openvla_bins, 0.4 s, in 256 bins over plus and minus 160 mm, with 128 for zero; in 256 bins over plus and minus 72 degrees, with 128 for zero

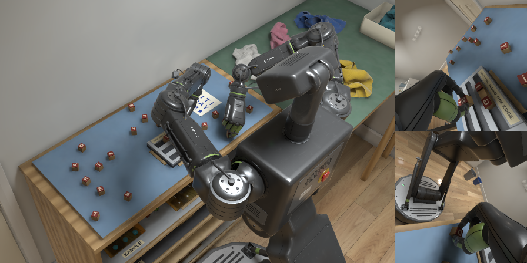R 122 2 1607, -30 67 68, 8 73 -68, 7, tips 15 31 124, 16 60 125, 7 44 63, -10 42 56, -21 41 51. L -67 7 1528, 5 83 56, 69 -43 57, 6, tips 15 -32 124, 15 -61 125, 7 -45 63, -11 -42 56, -22 -42 51. Base. Camera 1203, 6 -68 -73

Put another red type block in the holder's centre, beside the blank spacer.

128 128 128 128 128 128 0 128 128 128 128 128 128 128 129 128 128 128 128 128 129 127 128 129 128 129 128 129 0 127 128 128 128 128 128 128 128 128 128 128 128 128 128 128 128 128 128
